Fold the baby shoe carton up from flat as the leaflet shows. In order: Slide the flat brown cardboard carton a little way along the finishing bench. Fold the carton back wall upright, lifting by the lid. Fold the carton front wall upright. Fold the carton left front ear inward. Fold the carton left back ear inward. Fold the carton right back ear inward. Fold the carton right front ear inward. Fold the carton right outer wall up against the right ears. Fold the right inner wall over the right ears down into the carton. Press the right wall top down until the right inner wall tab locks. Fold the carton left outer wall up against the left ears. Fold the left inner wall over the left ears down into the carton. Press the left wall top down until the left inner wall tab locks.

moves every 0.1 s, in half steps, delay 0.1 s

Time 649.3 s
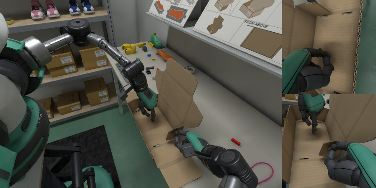C540 R528622319464592518514486598000t533578595i528609622m505541564r490537559l478538554e488584226 L499623369473591530415462537000t533422594i529392623m505459564r490462559l478462554e432552421

R494526539525494468500i502502499
R499530539525496468500i501502499 Li502491495
R506532538525498468500 Li502490495
R512532535523502471500i500502499 Li503489494
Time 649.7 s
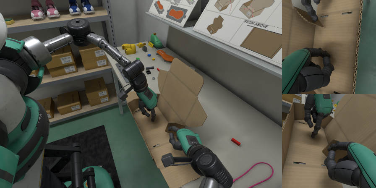C540 R528628329488593535505465594000t533578595i530610621m505541564r490537559l478538554e485588224 L499623369473591530415462537000t533422594i528392622m505459564r490462559l478462554e432552421

R515534529521510479500 Li503488495
R509522513i499501500
R494500484497498501500 Li502490495
R489482459483490512500 Li502488495
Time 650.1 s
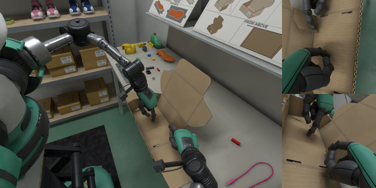C540 R529630330494591541505459591000t533578595i530611621m505541564r490537559l478538554e483591223 L499623369473591530415462537000t533422594i529390621m505459564r490462559l478462554e432552421

R493480446477494524500 Li502490495
R502484445478500532500i499500500 Li502491496
R513486451479504530500i499500500 Li502490495
R523490458480504528500i499499500
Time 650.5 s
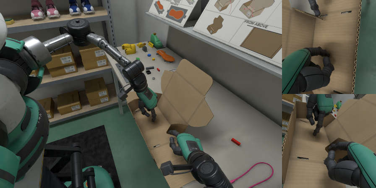C540 R528626319477594527509474596000t533578595i529611621m505541564r490537559l478538554e484586221 L499623369473591530415462537000t533422594i529390621m505459564r490462559l478462554e432552421

R528492465482502527500i500499500e522482519 Li502491496
R526496475486502520500
R518498486493500510500 Li502492497
hold
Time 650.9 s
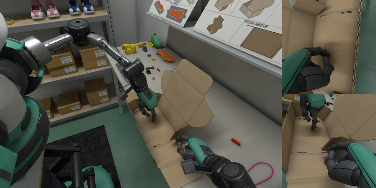C540 R532624313465592519513485598000t533578595i529610621m505541564r490537559l478538554e487583224 L499623369473591530415462537000t533422594i529390621m505459564r490462559l478462554e432552421

R502504501499500502500
hold
hold
hold
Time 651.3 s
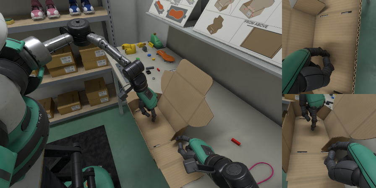C540 R531624314464592519513485598000t533578595i529610621m505541564r490537559l478538554e487583224 L499623369473591530415462537000t533422594i529390621m505459564r490462559l478462554e432552421

Re496512503
Re494528508
Re491540514
R504504502e490542515
R504504502e489542519
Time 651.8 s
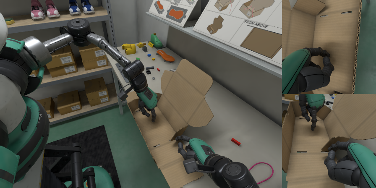C540 R532624313464592519514485598000t533578595i529610621m505541564r490537559l478538554e486590227 L499623369473591530415462537000t533422594i529390621m505459564r490462559l478462554e432552421

Re488542521
Re488540525
Re490530520
hold
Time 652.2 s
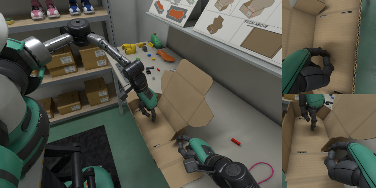C540 R532624313464592519514485598000t533578595i529610621m505541564r490537559l478538554e483598231 L499623369473591530415462537000t533422594i529390621m505459564r490462559l478462554e432552421

hold
hold
R505508485508496488500
R508514470517492475500
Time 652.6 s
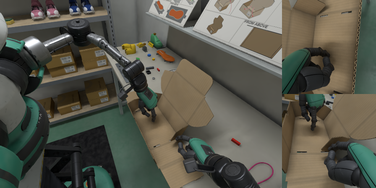C540 R532624313465592519513485598000t533578595i529610621m505541564r490537559l478538554e482599230 L499623369473591530415462537000t533422594i529390621m505459564r490462559l478462554e432552421

R502516459524490469500 Li502492497
R496516458523492471500
R489516459523492471500
R484516461521492470500 Li503490496
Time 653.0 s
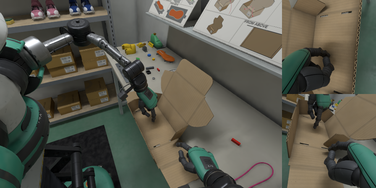C540 R532627306483593531503469595000t533578595i529610621m505541564r490537559l478538554e474601220 L499623369473591530415462537000t533422594i529390622m505459564r490462559l478462554e432552421

R471512455516494468500 Li502492496
R459508451510498465500
R445506453509502464500 Li502493497
R434510461508502466500e399492442 Li502490495
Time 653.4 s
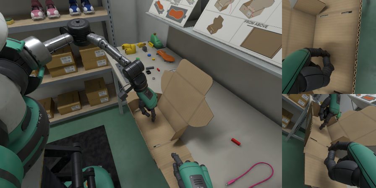C540 R525628296508591541490459591000t533578595i529610621m505541564r490537559l478538554e459598207 L499623369473591530415462537000t533422594i529391622m505459564r490462559l478462554e432552421

R419522469510502467500e374526467
R412536479512504470500e355546492
R426542511511506478500e391536505 Li502491496
R451536550506504487500
